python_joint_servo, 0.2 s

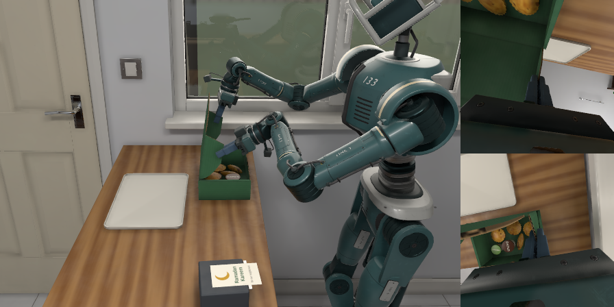R joints 42 44 -22 97 -131 101 17, 537 -347 198, 33 1 -94, 6 -100 1, 3. L joints 54 -1 -78 92 -4 -89 77, 522 -98 174, 86 -5 -51, 5 100 0, 3. Torso joints 497. Base. Camera 507 1181 765, -1 -91 -42, -100 1 1
right.servo_j([0.734, 0.768, -0.376, 1.690, -2.281, 1.769, 0.300])
right.gripper.move(0.003)
left.servo_j([0.947, -0.009, -1.368, 1.611, -0.076, -1.556, 1.343])
left.gripper.move(0.003)
torso.move(0.497)
base.move(0.000, 0.000, 0.000)

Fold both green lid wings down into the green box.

right.servo_j([0.647, 0.780, -0.341, 1.790, -2.329, 1.723, 0.439])
right.gripper.move(0.004)
left.servo_j([0.912, -0.079, -1.405, 1.535, -0.198, -1.615, 1.452])
left.gripper.move(0.004)
